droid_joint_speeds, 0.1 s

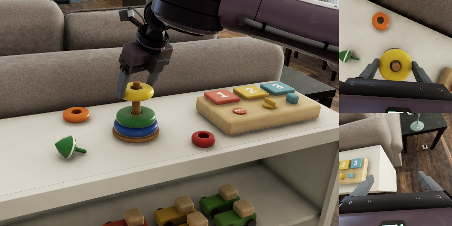R joints 61 109 -31 141 -65 7 -42, 422 -322 243, 67 10 -73, 2 -99 -13, 110. L joints 122 64 -122 92 -71 -2 -45, 571 419 119, 35 12 -93, 32 -95 0, 81. Torso joints 523. Camera -239 738 462, 81 -41 -42, -43 -90 5

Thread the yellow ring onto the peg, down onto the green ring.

[0.00, 0.00, 0.00, 0.00, 0.00, 0.00, 0.00, 0.00, -0.28, 0.02, -0.05, 0.00, 0.29, -0.14, 0.00, 0.35, 0.000]
